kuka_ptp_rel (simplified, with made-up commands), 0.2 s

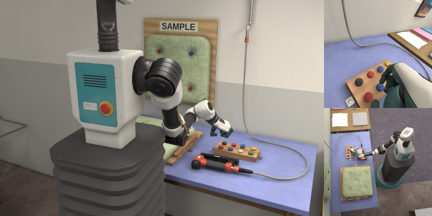R joints 30 -5 60 -36 -63 82, 621 -257 80, 29 12 -95, 41 -91 1, 23, tips 17 20 106, 17 73 108, 6 44 74, -10 40 66, -21 39 60. Torso joints 451. Base. Camera -877 -538 749, 88 36 -32, 37 -93 -1

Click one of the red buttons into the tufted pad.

PTP_REL {A1 3.00, A2 0.01, A3 -10.56, A4 -3.77, A5 3.65, A6 10.57}
GRIP(22.7)
